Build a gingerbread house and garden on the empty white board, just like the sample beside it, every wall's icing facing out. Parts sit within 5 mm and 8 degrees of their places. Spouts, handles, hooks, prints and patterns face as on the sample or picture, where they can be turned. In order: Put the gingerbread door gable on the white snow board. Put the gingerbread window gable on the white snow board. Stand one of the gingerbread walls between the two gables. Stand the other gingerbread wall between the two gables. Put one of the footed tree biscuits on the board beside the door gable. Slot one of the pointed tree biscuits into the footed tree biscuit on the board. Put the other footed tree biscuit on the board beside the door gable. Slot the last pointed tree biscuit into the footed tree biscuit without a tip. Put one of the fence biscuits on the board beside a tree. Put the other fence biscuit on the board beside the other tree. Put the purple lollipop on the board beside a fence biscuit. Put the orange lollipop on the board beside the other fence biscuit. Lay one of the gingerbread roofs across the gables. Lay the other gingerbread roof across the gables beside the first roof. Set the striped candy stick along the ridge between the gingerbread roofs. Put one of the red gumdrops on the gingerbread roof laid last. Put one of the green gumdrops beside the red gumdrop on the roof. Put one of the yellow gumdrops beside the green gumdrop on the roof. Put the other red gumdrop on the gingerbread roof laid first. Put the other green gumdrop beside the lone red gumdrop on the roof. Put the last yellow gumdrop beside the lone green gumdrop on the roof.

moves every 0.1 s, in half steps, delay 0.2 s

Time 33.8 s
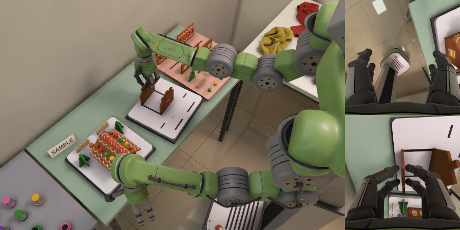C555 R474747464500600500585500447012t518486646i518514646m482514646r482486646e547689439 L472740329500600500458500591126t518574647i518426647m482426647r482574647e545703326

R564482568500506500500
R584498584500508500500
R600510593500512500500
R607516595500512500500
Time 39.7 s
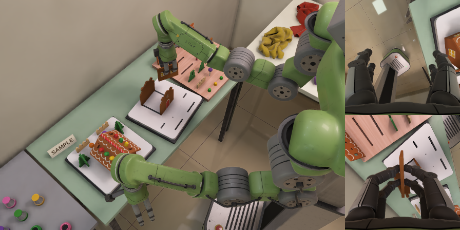C555 R495731467504600507530505405001t518491645i518508646m482509646r482491646e561692436 L472740329500600500458500591126t518574647i518426647m482426647r482574647e545703326

R437468391512570504500
R449492412510562505500
R460520438508550504500
R477564472505536502500
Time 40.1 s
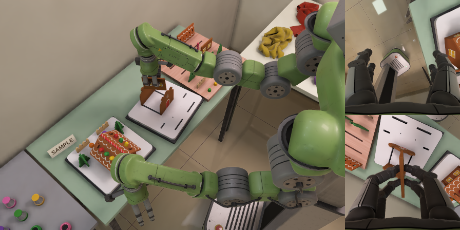C555 R481724444508599512479513403001t518491645i518508646m482509646r482492646e549685425 L472740329500600500458500591126t518574647i518426647m482426647r482574647e545703326

R489594500503522503500
R502612518501514504500
R506606523501508504500
R507586519501504502500
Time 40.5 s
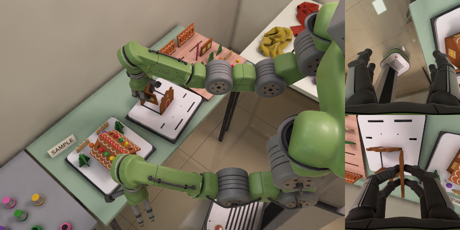C555 R474732435511598515454518413001t518491645i518508646m482509646r482492646e542693421 L472740329500600500458500591126t518574647i518426647m482426647r482574647e545703326

R505562513501502502500
R503534508
R504518505
hold
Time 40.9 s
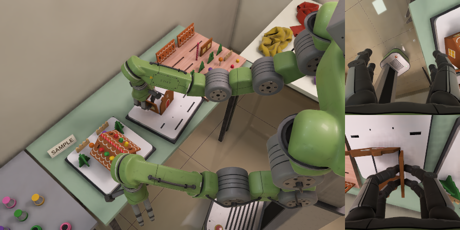C555 R474753439511598515449518416001t518491645i518508646m482509646r482492646e544704422 L472740329500600500458500591126t518574647i518426647m482426647r482574647e545703326

hold
R504498500
hold
hold
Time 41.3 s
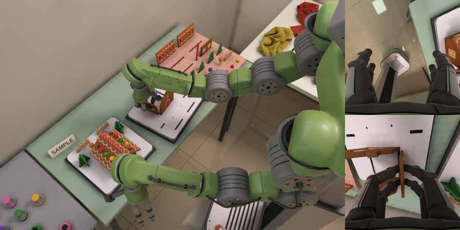C555 R475755439510598515449518416001t518491645i518508646m482509646r482492646e545705422 L472740329500600500458500591126t518574647i518426647m482426647r482574647e545703326

R507498506
R509500512501502502500
R513502517
R513502517
R510502511
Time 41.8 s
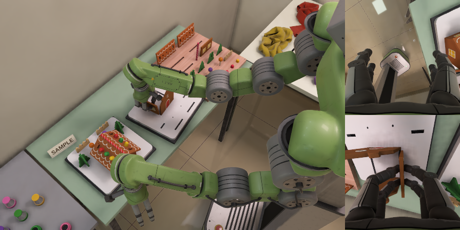C555 R475755440510598515449518416001t518491645i518508646m482509646r482492646e545706423 L472740329500600500458500591126t518574647i518426647m482426647r482574647e545703326

R507504506
R505506502
R503506501
R502502499
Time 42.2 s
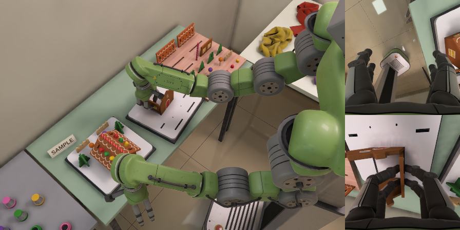C555 R477756443509598515448518416001t518491645i518508646m482509646r482492646e547708424 L472740329500600500458500591126t518574647i518426647m482426647r482574647e545703326

R501500497
R500500496t500514493i500480490m500479490
R500500496
R500500496498500501500
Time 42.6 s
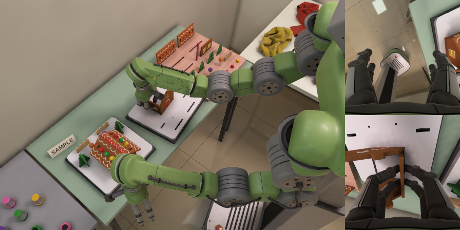C555 R476757443509598515448518416001t518491645i518508646m482509646r482492646e547708424 L472740329500600500458500591126t518574647i518426647m482426647r482574647e545703326

R501500497495500504500
R506500504490500508500
R511502513483500511500
R513506517481500511500
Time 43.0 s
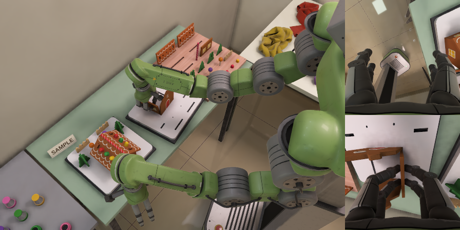C555 R476758442509599515448517416001t518491645i518508646m482509646r482492646e547708424 L472740329500600500458500591126t518574647i518426647m482426647r482574647e545703326

R512508515483500511500
R509510512489500506500
R507508506
hold
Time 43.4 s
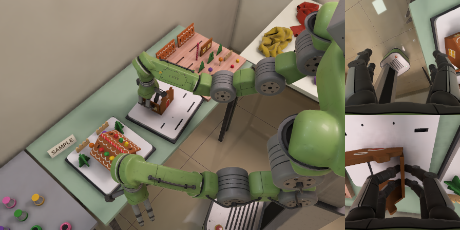C555 R477759444501600502447503415001t518491645i518509646m482509646r482492646e551712428 L472740329500600500458500591126t518574647i518426647m482426647r482574647e545703326

hold
hold
hold
hold
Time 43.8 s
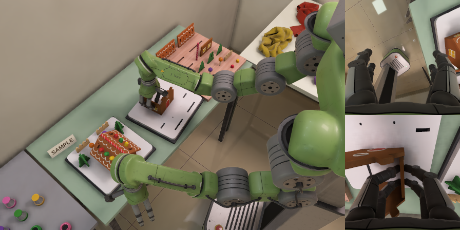C555 R478760444500600500447501415001t518491645i518509646m482509646r482492646e552713428 L472740329500600500458500591126t518574647i518426647m482426647r482574647e545703326

Rt500510495i500484493m500483492r500517492
Rt500504499i500494498m500494498r500506498
Rt500499500i500501500m500501500r500499500
Rt500499500i500501500m500501500r500499500
R502500499t500498500i500502500m500502500r500499500
Rt500498500i500502500m500502500r500498500
